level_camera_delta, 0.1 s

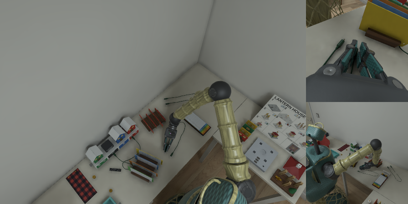R 98 1538 500, -28 54 -79, -95 -1 33, 11. Camera 1568, 0 87 50, 100 0 0

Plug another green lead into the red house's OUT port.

R499501500500500500495
